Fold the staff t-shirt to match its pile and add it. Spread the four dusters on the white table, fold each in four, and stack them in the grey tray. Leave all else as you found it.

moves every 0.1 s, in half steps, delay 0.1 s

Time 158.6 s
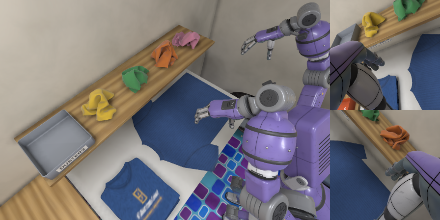C556 R606634418500600500406500535096t515488623i521606624m504606625r487607622e672641389 L544633328500600500594500465096t515512623i521394624m504394625r487393622e567636264

hold
B500498498
B498494492
B496487483
B494480474
B492474467
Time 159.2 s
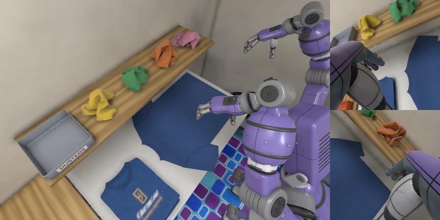C556 R612634422501600500407500538096t515488623i521606624m504606625r487607622e675641391 L547634334500600500593500462096t515512623i521394624m504394625r487393622e568636268

B491470461
B490466456
B489465454
B489464454
B489464454
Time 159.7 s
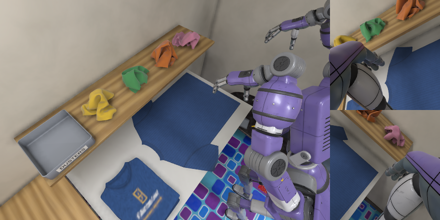C556 R645634440500600500414500551096t515488623i521606624m504606625r487607622e701641399 L567634363500600500586500449096t515512623i521394624m504394625r487393622e578636293

B490466456
B490470460
B492474466
B494479473
B496485480
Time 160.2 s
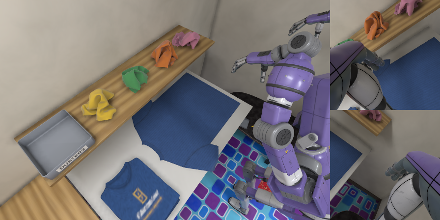C556 R679634453500600500422500563096t515488623i521606624m504606625r487607622e729641404 L591633388500600500578500437096t515512623i521394624m504394625r487393622e592636318

B497492489
hold
hold
hold
hold
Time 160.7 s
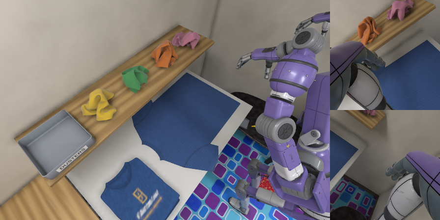C556 R685634454500600500424500565096t515488623i521606624m504606625r487607622e737641405 L595633391500600500576500435096t515512623i521394624m504394625r487393622e596636324

hold
hold
hold
hold
R486514497t500505501i500495501m500494500r500495500 L490514487t500495501i500505501m500506500r500506500
R470530492t500511501i500489501m500489500r500489500 L481530468t500489501i500511501m500511500r500511500
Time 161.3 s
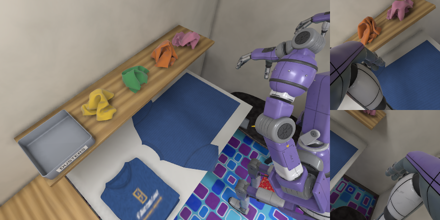C556 R685634455500600500424500565096t515488623i521606624m504606625r487607622e737641405 L595633392500600500576500435096t515512623i521394624m504394625r487393622e596636324

R451550489t500511501i500488501m500488500r500488500 L466552450t500489501i500512501m500512500r500512500e428530447
R437564486t500512500i500488500m500488500r500488500 L459566437t500487500i500512500m500512500r500512500e418540434
R432574484t500512500i500489500m500488500r500488500 L456574434t500488500i500511500m500512500r500512500e420550430
R435574484t500512500i500489500m500488500r500488500 L459574437t500488500i500511500m500512500r500512500
R438578484t500513500i500489500m500488500r500488500 L461578435t500487500i500511500m500512500r500512500
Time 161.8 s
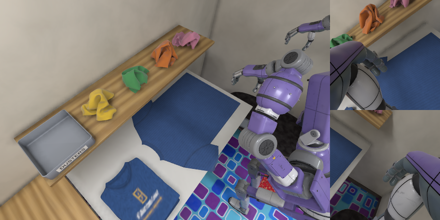C556 R673647452501600500424500565069t515504624i521588626m504589625r488589622e740647408 L588647379499600501576501435068t515495624i521412626m504411625r488411622e578645311

R441578484t500511500i500489500m500488500r500488500 L462578437t500489500i500511500m500512500r500512500e451546420
R442582486t500510500i500488500m500488500r500488500 L462582440t500490500i500512500m500512500r500512500e460544411
R445580486t500508500i500494500m500495500r500495500 L463580441t500492500i500506500m500505500r500505500
R449580487t500502500i500495500m500496500r500496500 L467580445t500498500i500505500m500504500r500504500
R454582489t500503500i500498500m500498500 L467582448t500497500i500502500
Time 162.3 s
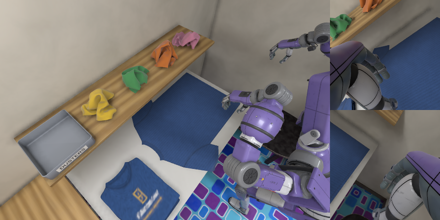C556 R657668448501600500424500565035t515521624i521571626m504571625r488572622e740652412 L578668363500600501576501435035t515479624i521429626m504429625r488428622e565658290

R456584489t500502499i500496499 L469584450t500495499i500505499m500503499
R459584489t501511498i500493499m500496499 L470584451t500499500i500501500m500501500
R462586489t500501500i500499500m500499500 L471586453t500499500i500499500e498554425
R465588489i500503501 L474588455t500501500e505550424
R468590489m500502500 L474590458
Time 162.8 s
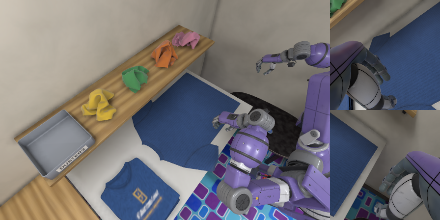C556 R646690445501600500424500565023t516528623i521565625m504568625r488570622e737655416 L570690350500600500576500435029t515475624i521432625m504431625r488430622e561674272

R469592491i500502500m500501500 L474592458
R470592492 L476592460
R472594491 L478594460
R473596492 L480596461
R475596494 L480596464
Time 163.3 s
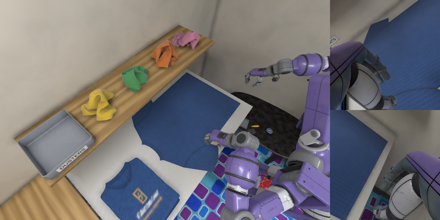C556 R638714443501600500424500565030t515524624i521569625m504569625r488570622e731656421 L563714340500600500576500435030t515476624i521430625m504431625r488430622e565687253

R476602492 L480600467
R479602492 L481602468
R482602492 L484602468
R485600495 L485600470
R489584497 L488582478
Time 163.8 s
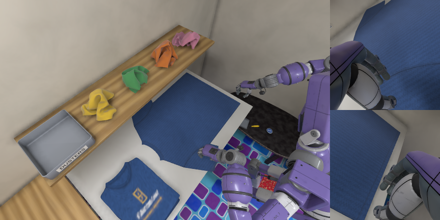C556 R632739441501600500424500565030t515524624i521569625m504569625r488570622e720660428 L558739331500600500576500435030t515476624i521430625m504431625r488430622e573694239

R492560497 L492560486
R496532498 L496532493
hold
hold
hold
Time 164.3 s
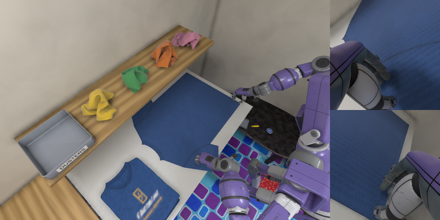C556 R630753440500600500424500565030t515524624i521569625m504569625r488570622e713666432 L556753328500600500576500435030t515476624i521430625m504431625r488430622e576695236

hold
L500500500
R500502500 L500502500
R500506500 L500506500
R500508500 L500508500
R500508500 L500508500
R501506501 L500506500
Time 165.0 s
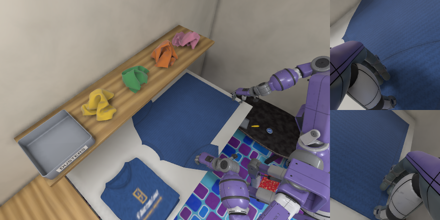C556 R630754440500600500424500565030t515524624i521569625m504569625r488570622e713666432 L556754328500600500576500435030t515476624i521430625m504431625r488430622e576696236

R501506501 L500506500
R500506500 L500506500
R500508500 L500506500
R500508500 L500506500
R500506500 L500508500
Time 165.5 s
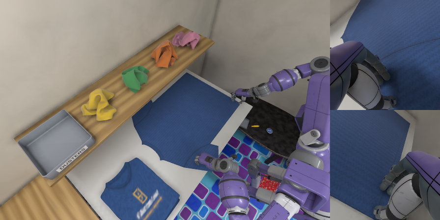C556 R630755440500600500424500565030t515524624i521569625m504569625r488570622e713667433 L556755328500600500576500435030t515476624i521430625m504431625r488430622e576696236

R500506500 L500508500
R500506500 L500506500
R500508500 L500506500
R500506500 L500506500
hold
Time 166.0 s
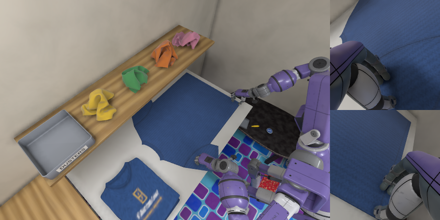C556 R630757440500600500424500565030t515524624i521569625m504569625r488570622e712668433 L556757328500600500576500435030t515476624i521430625m504431625r488430622e576696237

hold
hold
R500504500i500501500 L500504500
R500506500
L500506500t500500501
hold
Rm500501501
R500506500
Lm500499500
hold
Lt500501500
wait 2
Rt500505500i500496500m500496500r500495500 Lt500494500i500505500m500504500r500505500
Rm500495500
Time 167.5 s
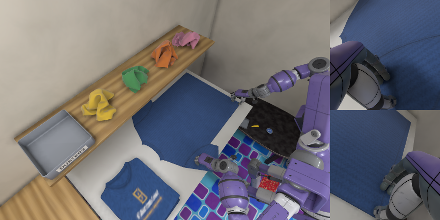C556 R630758440500600501424499565030t515524624i521569625m504569625r488570622e712669433 L556757328500600500576500435030t515476625i521431625m504430625r488430622e575697237

Ri500496500r500495500 Li500505500m500505500r500505500
R501508499t500504500i500495500m500495500r500495500 L499506499t500494499i500506500m500505500r500505500
Rt500504500m500496500r500495500 Lt500494499i500506500m500505500r500505500
Rt500504500i500495500m500496500r500495500 Lt500494500i500506500m500505500r500505500
R500506500t500505500i500495500m500496500r500494500 Li500507499m500505500r500505500
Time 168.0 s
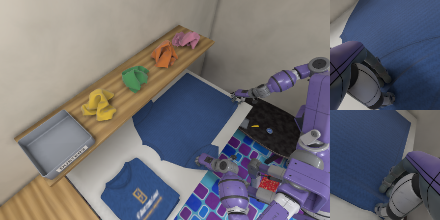C556 R630757440500600501424499565019t515529624i521563625m504563625r488562622e712669433 L556757328500600500576500435016t515469624i521437626m504437625r488438622e576696237

Rt500505500i500495500m500496500r500494500 Lt500496500i500507499m500505500r500505500
Rt500505500i500495500m500496500r500494500 Lt500494500i500506500m500505500r500505500
Rt500505500i500495500m500496500r500494500 Li500505500m500505500r500505500
Rt500506500i500494500m500496501r500494500 Lt500494500i500506500m500505500r500505500
R503508500t500506500i500494500m500496501r500494500 Lt500494500i500507499m500505500r500506500
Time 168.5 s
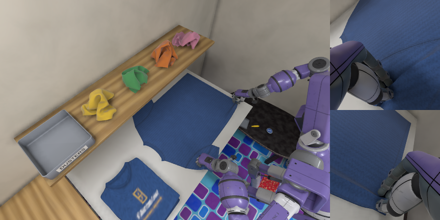C556 R630757440500600501424499565007t515535625i521556626m504557625r487553622e712669433 L556757328500600500576500435003t515463625i521445626m504444625r488446622e576696237

Rt500506499i500494499m500495500 Lt500492499i500507498m500505500r500506500
R503508500t500508499i500493498m500494499 Lt500496499m500506499
Rt500508499m500494499 Lt501489496i499508497m500503498
Rt500503499i500497499m500494499 Lt503472488i498517493m501507496
R503506500t501513495i499492497m500496498 Lt506458477i497525488m501511493
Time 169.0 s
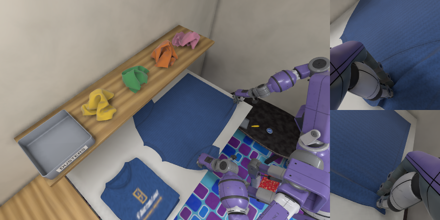C556 R630757440500600501424499565000t515538626i522553626m504552626r487547622e712669433 L556757328500600500576500435000t514461626i522448626m504449626r487453622e576696237

Rt503530487i498482493m501492495 L500504500t508454472i498529485m501513492
Rt506544476i497474487m501488493 Lt509455472
R500506500t507546472i498472485m501487492 L497506497
R500508500t508546472 Lt509459474
Lm500515492
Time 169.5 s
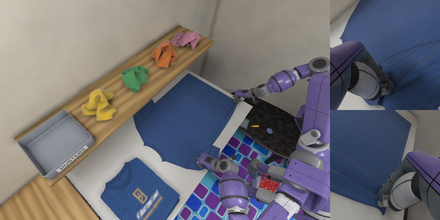C556 R630757440500600500424500565000t514541625i520551626m503549624r487547622e712669433 L556757328500600500576500435000t512456624i521452625m505447626r488453622e576696237

hold
hold
R500506500
hold
L500508500
hold
L500506500
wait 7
R501502501 L499496499
R501496501 L497484500
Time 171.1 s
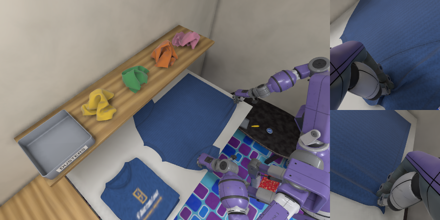C556 R630757440500600501424500565000t515542625i522551626m507551625r487547622e712669433 L556757328500600500576500435000t512456624i521452625m505447626r488453622e576697237

R499488501i496472485 L494470506
R496478504 L491458508
R493476507 L487456512
R491476508 L483458514
R490478510 L478462518
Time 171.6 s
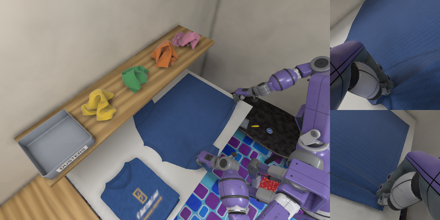C556 R629754441500600500424500565000t515543624i522551626m507552625r487547622e712666432 L555749329500600500576500435000t512456624i521452625m505447626r488453622e575695237

R487480510t506541474m498485492 L475464523
R486482511 L473468523
R486484514 L471470525
R486486514 L470474526
R486488514 L468476527
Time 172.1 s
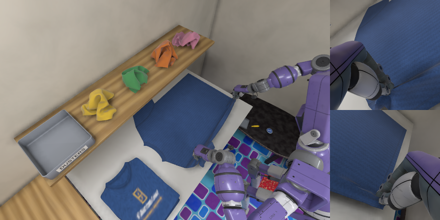C556 R626749444500600500424500565000t514545624i522551626m505552626r487547622e710663431 L548740335500600500576500435000t512456624i521452625m505447626r488453622e571695243

R484490512 L467480529
R483490514 L467482529
R483492514 L465486530
R484492515 L467488529
R487494512 L473492523e487494529
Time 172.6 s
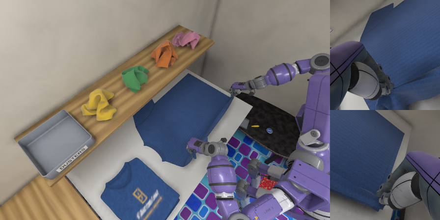C556 R622746447500600500424500565000t514545624i522551626m505552626r487547622e706660431 L540735342500600500576500435000t512455624i521452625m505447626r488453622e566696251

R491496508 L478496518
R496500504 L487498510
hold
hold
hold
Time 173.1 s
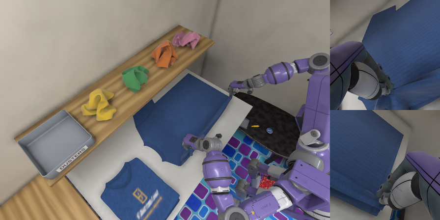C556 R620745449500600500424500565000t514545624i522551626m505552626r487547622e704659431 L535734346500600500576500435000t512455624i521452625m505447626r488453622e564696256

hold
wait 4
R496498504 L493498507
R491494508 L484496515
R487494512 L472496526
R483494514 L465496533
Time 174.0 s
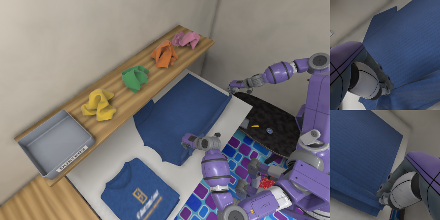C556 R619745450500600500424500565000t514545624i522551626m505552626r487547622e703659431 L533734348500600500576500435000t512455624i521452625m505447626r488453622e563696257

R481496515 L459498536
R483498517 L461498534
R483500517 L461502534
R481504515 L462508533
R481508515 L461516532
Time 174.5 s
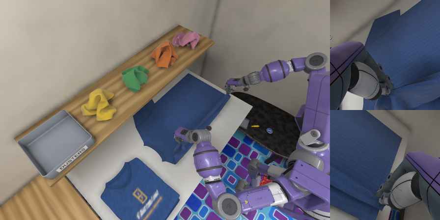C556 R614744454500600500424500565000t514545624i522551626m505552626r487547622e699659430 L523733357500600500576500435000t512455624i521452625m505447626r488453622e560697268

R483510517e487516507 L462520530
R484510515e490520510 L465524530e492502535
R486512514e490524510 L465526530
R486516514e488522508 L467528529
R486518514e488522508 L470536526
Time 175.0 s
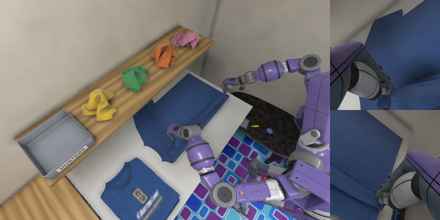C556 R610747458501600500424500565000t514545624i522551626m505552626r487547622e694662432 L513739365500600500576500435000t512455624i521452625m505447626r488453622e558698278

R487520512e488524508 L474540522
R490520510e490522507 L477540519
R493524507e491520505 L484546515
R493524504 L487548512
R496520504 L491542508
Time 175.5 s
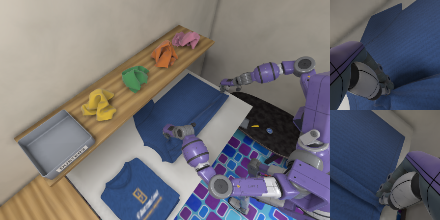C556 R607753460501600500424500565000t514545624i522551626m505552626r487547622e692668434 L508750370500600500576500435000t512455624i521452625m505447626r488453622e558702286

R497516503 L494532503
L499516501
R500504500
hold
hold
hold
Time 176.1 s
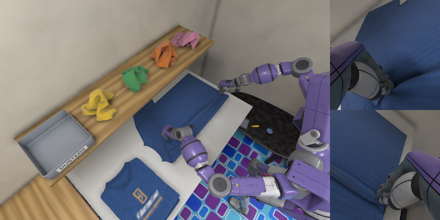C556 R607755461500600500424500565000t514545624i522551626m505552626r487547622e690670434 L507755371500600500576500435000t512455624i521452625m505447626r488453622e558705287

Rt507539475 Lt509460475i497524486
R500500500t505527485i497483491m500493495r499505500 L500498500t507473485i498514492m499508495r499494500
R500498500t502500497i499502498m499507498r500511500 Lt504500497i500495499m499494498r500489500
R499498501t501481501i499516501m499514500r500520500 L499498501t503518501i500484500m499487499r500482500
R499498501499500501500t502477501i499517499m500516500r500515500 L496498501t504523502i499480501m501485500
R497498503t502478502i498517500m500513501r500510499 L497496503t504523502i499480500m500488501r500490500
R497496503t500491500i499507499m500506500r500505500 L499496501t500509500i500491500m500495500r500493500
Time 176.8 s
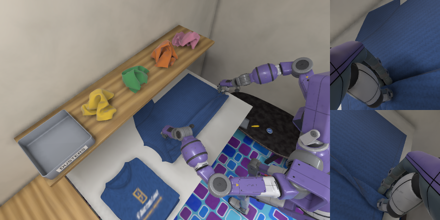C556 R607755461500600500424500565017t515532624i521563626m504564625r487565622e690670434 L506755371500600500576500435016t515468624i521438625m504435625r487437622e558705288

R499494501t500499500i500501500m500501500 L499496501t499501500i500499500
R499492501 L499494501m500501500
R499492501 L499492501
R497490503 L497490503t500499500
R497486503 L496486504
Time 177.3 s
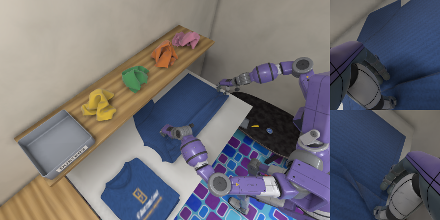C556 R606753461500600500424500565031t515524624i521569625m504570625r487569622e690669434 L506753372500600500576500435031t515476624i521430625m504430625r487430622e558705288

R493482504 L496482504
R493478504 L493478504
R493476507 L493476507
R493478507e501502501 L493476507
R496486504 L496484504
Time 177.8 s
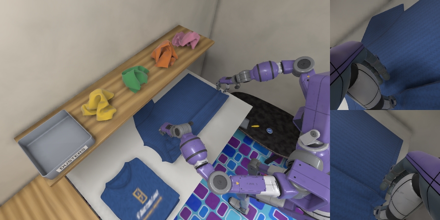C556 R605749462500600500424500565031t515524624i521569625m504570625r487570622e690667433 L505749373500600500576500435030t515476624i521430625m504431625r487430622e558703290

hold
hold
hold
Re506508503
Re512528510
Re519544515
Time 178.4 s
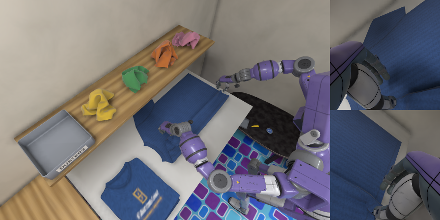C556 R604747463500600500424500565031t515524624i521569625m504570625r487570622e691668434 L504747373500600500576500435030t515476624i521430625m504431625r487430622e558702291

Re522550515
Re518552513
Re517554512
Re511554509
Re510550504
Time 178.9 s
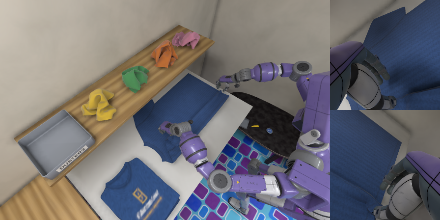C556 R604747463500600500424500565031t515524624i521569625m504570625r487570622e696681437 L504747373500600500576500435030t515476624i521430625m504431625r487430622e558702291

Re513554505
R501502501e508554503
Re501546501
Re500546500
Re499544499
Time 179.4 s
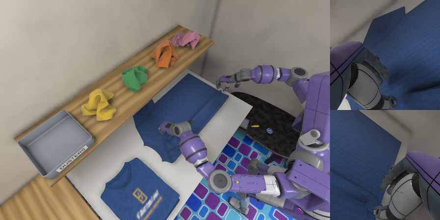C556 R604747463500600500424500565031t515524624i521569625m504570625r487570622e698693438 L504747373500600500576500435030t515476624i521430625m504431625r487430622e558702291

Re500538497
hold
R500500500
hold
hold
B501500500
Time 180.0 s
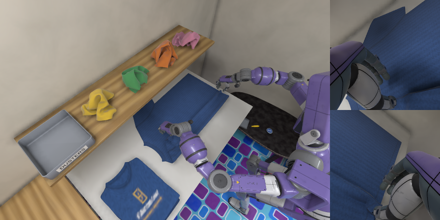C556 R604747463500600500424500565031t515524624i521569625m504570625r487570622e698700438 L504747373500600500576500435030t515476624i521430625m504431625r487430622e558702291

B508500500
B520500501
B534500501
L496506504 B546500501
B556500501
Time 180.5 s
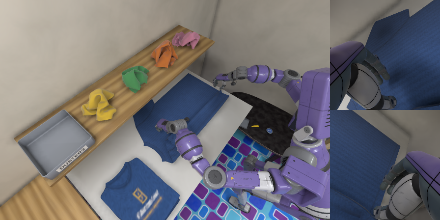C556 R597746469500600500424500565031t515524624i521569625m504570625r487570622e692700442 L497746379500600500576500435030t515476624i521430625m504431625r487430622e553702295

B561500501
B566500501
B566500501
B563500502
B558500502
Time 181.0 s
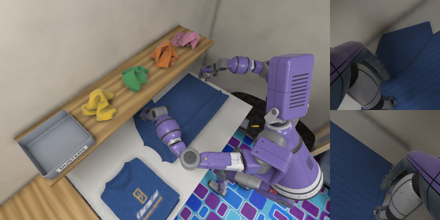C556 R571747490500600500424500565031t515524624i521569625m504570625r487570622e668700463 L472747400500600500576500435030t515476624i521430625m504431625r487430622e529702315

B550500501
B539500500
B525500500
B512500501
hold
